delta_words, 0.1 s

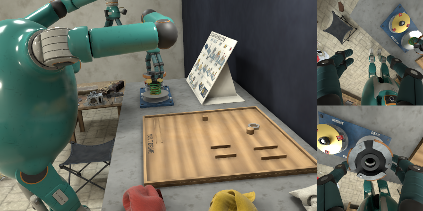R -42 301 1268, 0 100 1, 41 1 -91, 95, tips 0 -58 146, 12 54 147, -12 53 147. L -225 157 1465, -1 100 0, 67 1 -75, 79, tips 0 49 146, 12 -48 147, -12 -48 147. Base. Camera 441, -2 34 94, 100 7 0

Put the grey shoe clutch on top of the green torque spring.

R left 1 down 4 cw 1 tipright 1 close 15t500538497i500471498m500469498 L left 1 open 1t500500500i500500500m500500500 B500500500
